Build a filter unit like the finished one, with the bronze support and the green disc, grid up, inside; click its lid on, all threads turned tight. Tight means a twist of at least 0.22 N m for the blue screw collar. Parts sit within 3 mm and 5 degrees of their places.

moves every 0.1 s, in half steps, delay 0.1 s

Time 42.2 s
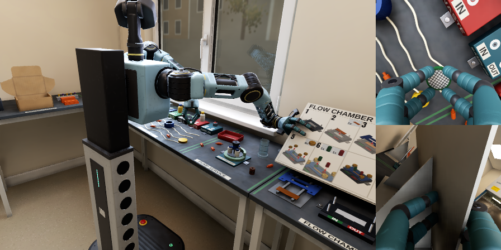C521 R627585466538490408433428480000t518494630i519507631m481507631r481494630e563544473 L509608553500600500600500509010t519513630i519487630m481488630r481513630e446518583

B497483500
B497483500
B498483500
B498483501
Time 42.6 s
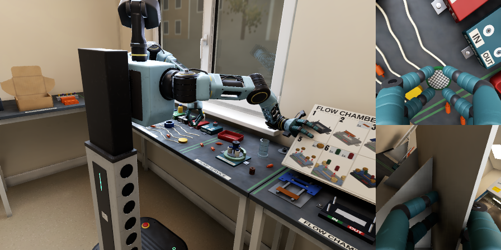C521 R632585460538490408433428480000t518494630i519507631m481507631r481494630e568544467 L514608547500600500600500509010t519513630i519487630m481488630r481513630e451518577

B498483501
B498483500
Rt500517491i500465472r500526485 B498484500
B497484500
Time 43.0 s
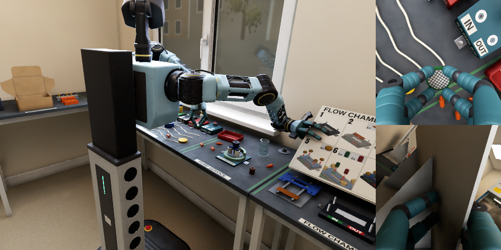C521 R637585455538490408433428480000t518494630i519507631m481507631r481494630e573544462 L519608542500600500600500509010t519513630i519487630m481488630r481513630e456518572

B498485500
B498485500
B498486500
B498486500
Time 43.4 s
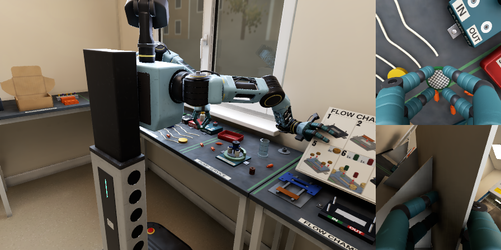C521 R641585450538490408433428480000t518494630i519507631m481507631r481494630e577544457 L523608537500600500600500509010t519513630i519487630m481488630r481513630e460518567

B498487500
B498488500
B499489500
B499490501
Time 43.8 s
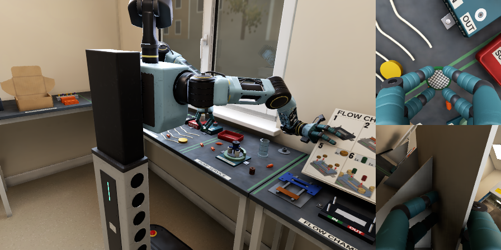C521 R645585446538490408433428480000t518494630i519507631m481507631r481494630e581544452 L527608532500600500600500509010t519513630i519487630m481488630r481513630e464518562

B499491501
B499492500
B499493500
B499494500
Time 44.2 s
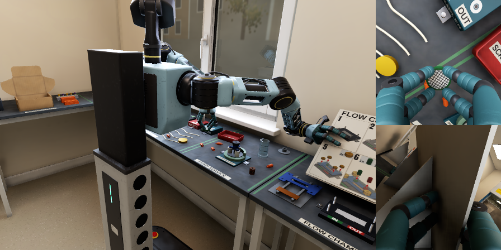C521 R647585443538490408433428480000t518494630i519507631m481507631r481494630e584544450 L529608530500600500600500509010t519513630i519487630m481488630r481513630e467518559

B499495500
Ri500465471m500466473 B499496500
hold
B500499500
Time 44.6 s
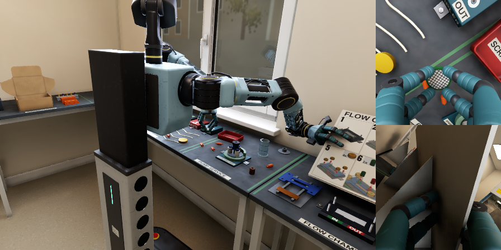C521 R649585442538490408433428480000t518494630i519507631m481507631r481494630e585544448 L531608528500600500600500509010t519513630i519487630m481488630r481513630e468518557

hold
hold
hold
R504496490500500500500r500525486
R509496483500498500500
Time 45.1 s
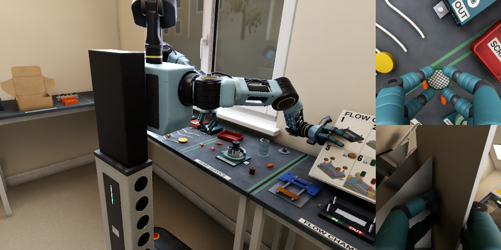C521 R649585442538490408433428480000t518494630i519507631m481507631r481494630e586544448 L531608528500600500600500509010t519513630i519487630m481488630r481513630e468518557

R514496478502498500500e503504480
R514496476502498500500e503504478
R514496476502498500500e504506476
R514496478504496501500e505504479
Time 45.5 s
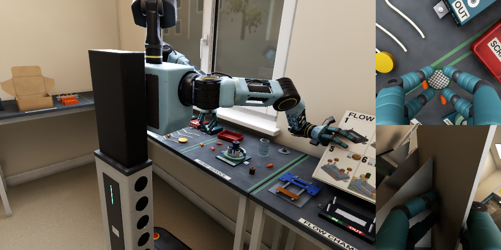C521 R651585439539492408434428478000t518494630i519507631m481507631r481494630e586544445 L531608528500600500600500509010t519513630i519487630m481488630r481513630e468518557

R513498480504494501500e504502474
R513496482504494501500
R512498486506494501500
R515498496510492500500
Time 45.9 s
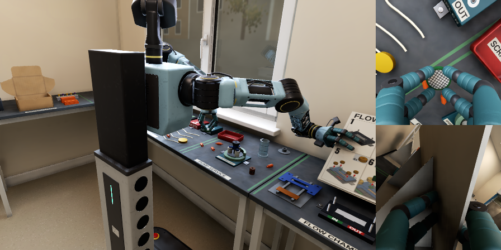C521 R654585435542495409435429474000t518494630i519507631m481506630r481493630e587543440 L531608528500600500600500509010t519513630i519487630m481488630r481513630e468518557

R519500507512490498500
R521500518515490496500
R519502519513490494500e499514504
R515502519511492494500
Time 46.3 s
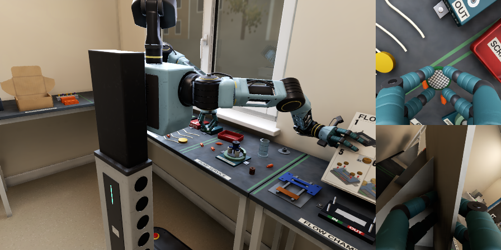C521 R658586436546501411436431466000t518494630i519506631m481506630r481493630e588542439 L531608528500600500600500509010t519513630i519487630m481488630r481513630e468518557

R514502514511492494500
R512500514509492495500
R512500514509492495500
R512500514509492495500
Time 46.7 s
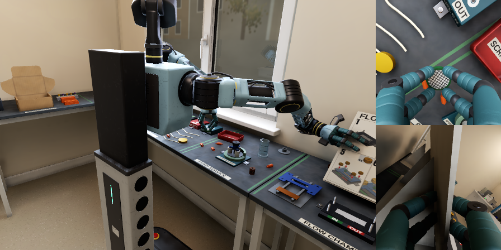C521 R661587439550506413436436459000t518493630i519506630m481506630r481493631e587544439 L531608528500600500600500509010t519513630i519487630m481488630r481513630e468518557

R512502514509492495500m500468475r499526485
R510502512509492493500
R510502512509492493500
R510502512509492495500
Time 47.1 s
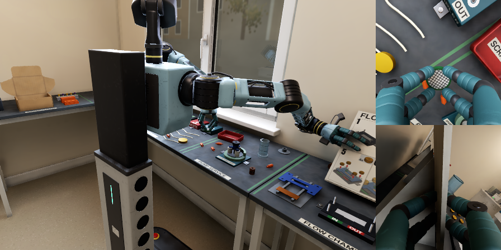C521 R664588441553510416436440453000t518493631i519506630m481506630r481493631e587544440 L531608528500600500600500509010t519513630i519487630m481488630r481513630e468518557

R507500509507492497500
hold
hold
Rr499527484
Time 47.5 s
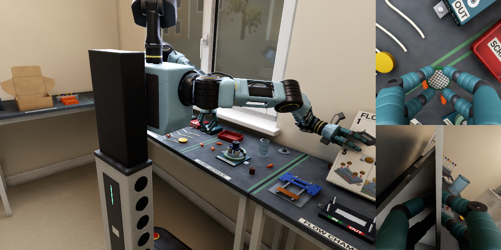C521 R666589443556513418437443447000t518493631i519506630m481505630r481493631e587544440 L531608528500600500600500509010t519513630i519487630m481488630r481513630e468518557

hold
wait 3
R498498500
hold
hold
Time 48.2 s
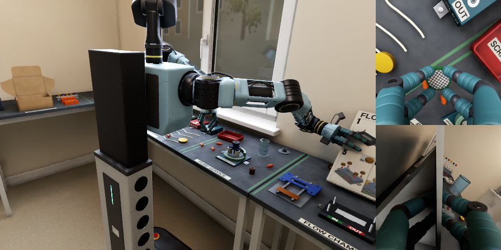C521 R666589443557513419437443447000t518493631i519506630m481505630r481493631e587544440 L531608528500600500600500509010t519513630i519487630m481488630r481513630e468518557

hold
hold
R491498505500500498500
R486500510
R481500515
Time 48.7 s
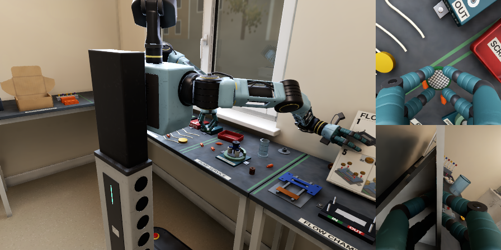C521 R666589443557513419437444447000t518493631i519506630m481505630r481493631e587544440 L531608528500600500600500509010t519513630i519487630m481488630r481513630e468518557

R477498519502500498500
R474498520502498498500m499469476r499528483
R472498522505498497500
R468502521505498495500
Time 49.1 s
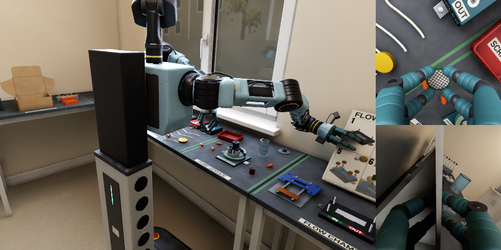C521 R663589447557514419437445446000t518493631i519506630m481505630r481493631e587543441 L531608528500600500600500509010t519513630i519487630m481488630r481513630e468518557

R466502523505500495500
R464504525505500495500
R463502527503500494500
R465502527503498496500
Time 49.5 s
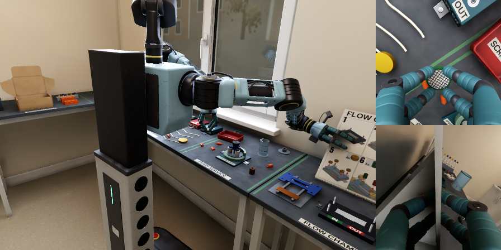C521 R658590451558515420435449443000t518493631i519506630m481505630r481493631e587543441 L531608528500600500600500509010t519513630i519487630m481488630r481513630e468518557

R467498529t501519490i499466473r499528483
R469498529
R469496529
R469496529502498500500
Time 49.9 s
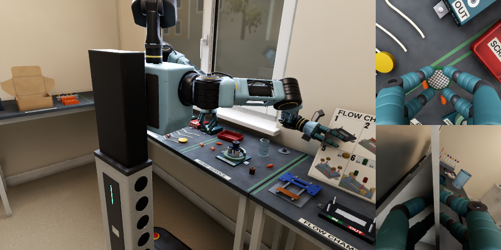C521 R653591456559515421435450442000t519493631i519505630m481506630r481493631e587543442 L531608528500600500600500509010t519513630i519487630m481488630r481513630e468518557

R469496529
R469496529502498500500
R471496530
R473496528
